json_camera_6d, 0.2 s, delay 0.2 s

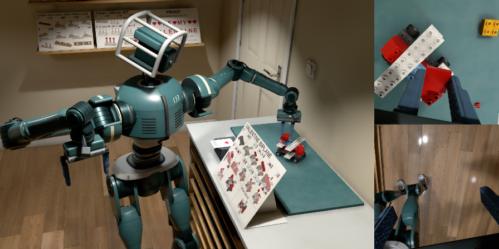R -305 156 1252, -1 89 46, -85 23 -47, 110. L 497 44 2044, -2 89 45, -99 -7 10, 31. Base. Camera 1136, 1 -89 -46
{"right": {"position": [-0.305, 0.156, 1.252], "rotation": [0.520, 0.398, -0.756, -0.854, 0.231, -0.466], "gripper": 0.110}, "left": {"position": [0.497, 0.044, 2.044], "rotation": [-0.124, 0.445, -0.887, -0.992, -0.069, 0.104], "gripper": 0.031}, "base": [0.000, 0.000, 0.000]}

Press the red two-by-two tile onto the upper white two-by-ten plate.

{"right": {"position": [-0.305, 0.156, 1.252], "rotation": [0.520, 0.399, -0.756, -0.854, 0.231, -0.466], "gripper": 0.110}, "left": {"position": [0.544, 0.051, 2.056], "rotation": [-0.585, 0.362, -0.726, -0.811, -0.273, 0.518], "gripper": 0.020}, "base": [0.000, 0.000, 0.000]}
